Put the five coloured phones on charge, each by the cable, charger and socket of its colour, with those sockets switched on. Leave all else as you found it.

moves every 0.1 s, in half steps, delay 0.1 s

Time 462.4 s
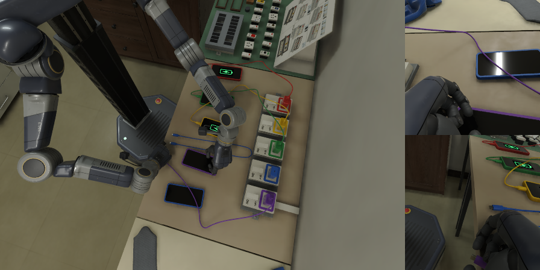C569 R440732318470593522559500581011t518529607i518567607m506543570r490541561l479540556e370661291 L496718305456589508482482597011t517471606i518435608m507456574r490459566l479461559e480668395

Ri498501501m500501505r500500502
Rm500501506r500500502l500500502
Ri499500501m500501507r500500502
Ri499499501r500500502l500500501
Rm500501507
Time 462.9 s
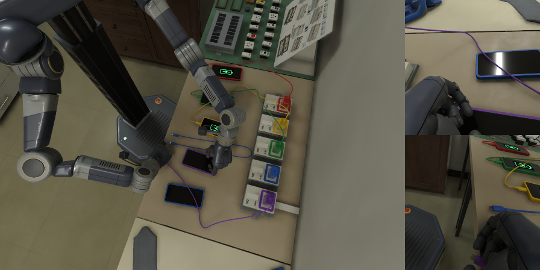C569 R440732318470593522559500581011t518529607i517567608m506543573r490541565l478540559e370661291 L496718305456589508482483597011t517471606i518435608m507456574r490459566l479461559e480668395

Ri499499500r500499501
Ri499499500
Ri499499499
Ri499499499m499500505
Ri499499499m499500504
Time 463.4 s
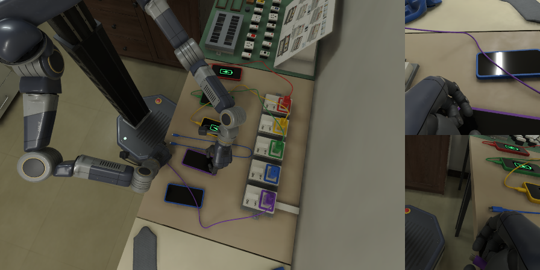C569 R440732318471593522559500581010t518530607i517565608m507544575r490540566l478540559e370661291 L496718305456589508482483597011t517471606i518435608m507456574r490459566l479461559e480668395

Ri499499499
Ri499499500
Rm500500499
hold
Rm500500498
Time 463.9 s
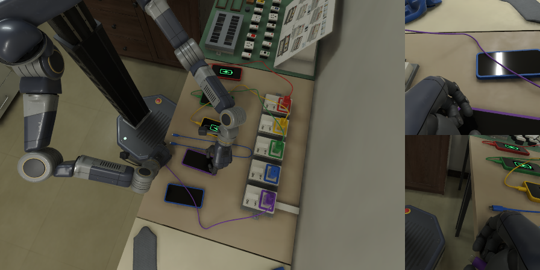C569 R440732318470593522559500581010t518529607i518565607m506544578r490540566l478540559e370662291 L496718305456589508482483597011t517471606i518435608m507456574r490459566l479461559e480668395

R499500498m500499499
R498500497m500499499
R498498497500502500500m500499498
R498496497503504498500i499500501
R499496498509508492500
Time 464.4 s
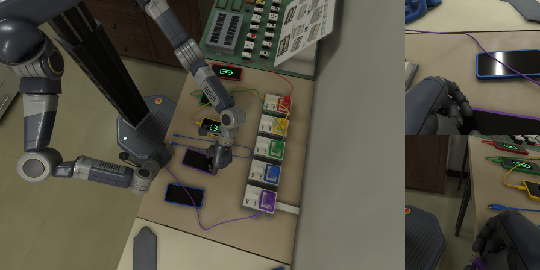C569 R440732317471593523560499580009t518529607i518564608m506543576r490540566l478540559e370661291 L496718305456589508482482597011t517471606i518435608m507456574r490459566l479461559e480668395

R501498497511512485500m500501499
R504500495515514483500
R505500497515514483500i500500499
R503500498515516483500
R505500497516516481500e480524524
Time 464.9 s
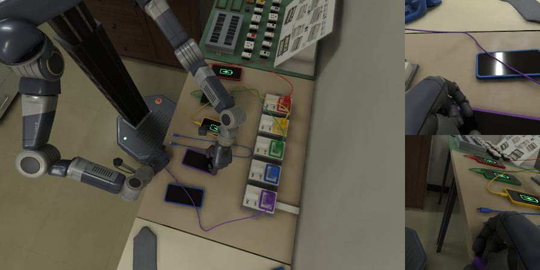C569 R441732316490592539568478570009t518529607i518564608m506544574r490540566l478540559e361669297 L496718305456589508482482597011t517471606i518435608m507456574r490459566l479461559e480668395

R504502495516516481500
R503502498516514484500
R502502499511510488500
R502502499507508493500
Rt499500499
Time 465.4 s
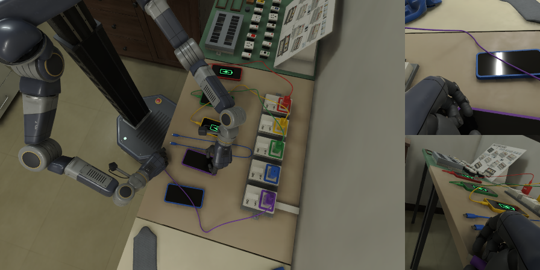C569 R443732315507587549571461558010t518529607i518564607m506544574r490540566l478540559e357674302 L496718305456589508482483597011t517471606i518435608m507456574r490459566l479461559e480668395

R499502503502500499500m501499501
hold
hold
Rm500499501
hold
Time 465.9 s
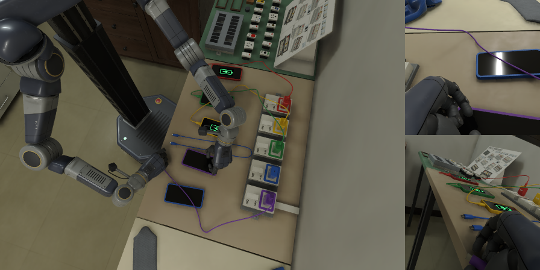C569 R443732315509586551571459557010t517529606i518564607m507544574r490540566l478540559e357675303 L496718305456589508482483597011t517471606i518435608m507456574r490459566l479461559e480668395

Rt500501500
hold
Rm499499501
hold
hold
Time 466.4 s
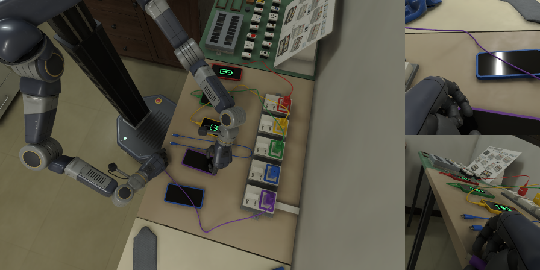C569 R443731315509586550571459557010t518529607i518564607m506544574r490540566l478540559e357675303 L496718305456589508482483597011t517471606i518435608m507456574r490459566l479461559e480668395

Rt499502499
hold
Rm500499500
hold
hold
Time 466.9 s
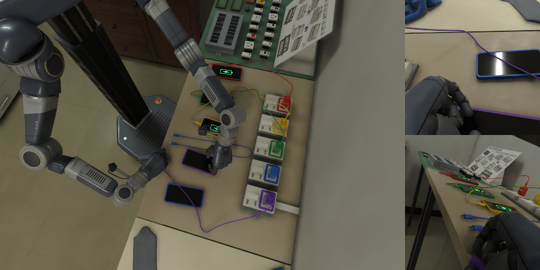C569 R443731315509586550571459557009t517529606i518564607m506543574r490540566l478540559e357675303 L496718305456589508482482597011t517471606i518435608m507456574r490459566l479461559e480668395

hold
hold
hold
Rt500502500
hold
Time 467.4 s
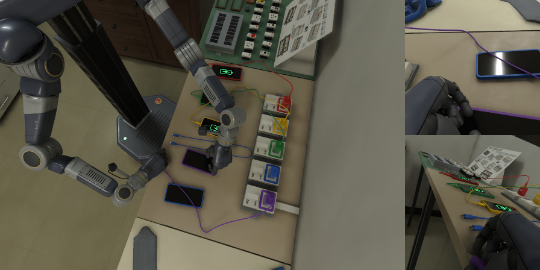C569 R443731315509586550571459557009t517529606i518564607m506543574r490540566l478540559e357675303 L496718305456589508482482597011t517471606i518435608m507456574r490459566l479461559e480668395

Rm501499501
hold
hold
hold
R498500504t500501499
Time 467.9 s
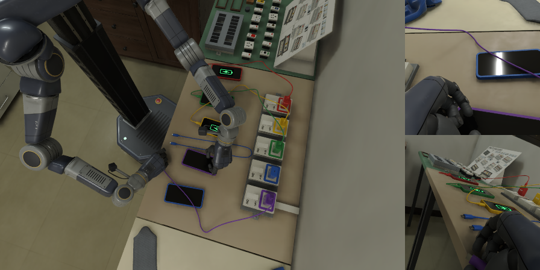C569 R443731315509586550571459557009t517529607i518564607m507543574r490540566l478540559e357675303 L496718305456589508482482597011t517471606i518435608m507456574r490459566l479461559e480668395

R498498504
R499494503m499500500
R499490503
R500486500499502503500
R500486493496502505500t500501499
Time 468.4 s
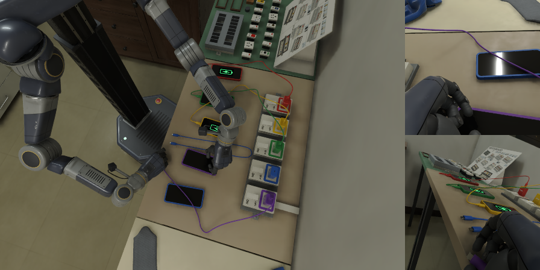C569 R443730315508586550572460557009t517530606i518564607m506543575r490540566l478540559e356674303 L496718305456589508482482597011t517471606i518435608m507456574r490459566l479461559e480668395

R501488484493504507500
R504488478491506511500
R503490473490508514500e505472475
R503492473490508514500t500499500
R501494480492506510500t500499501
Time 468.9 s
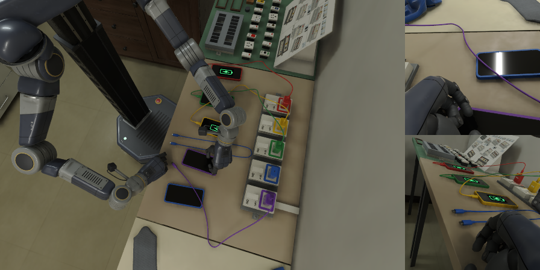C569 R443728309502590544578471555008t517530605i518564607m506543575r490540566l478540559e356670299 L496718305456589508482482597011t517471606i518435608m507456574r490459566l479461559e480668395

R501494487495504506500
hold
hold
hold
hold
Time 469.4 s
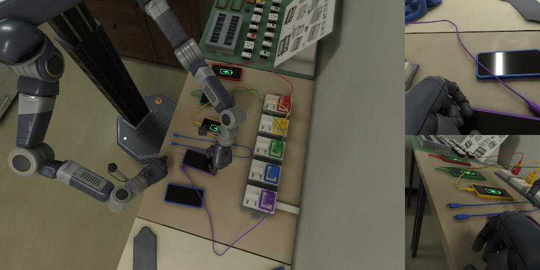C569 R444727306499591541581476554009t517529606i518564607m506543575r490540566l478540559e357667297 L496718305456589508482482597011t517471606i518435608m507456574r490459566l479461559e480668395

hold
R507498500
R515496494501500497500
R529490489501500494500
R542488483502502492500
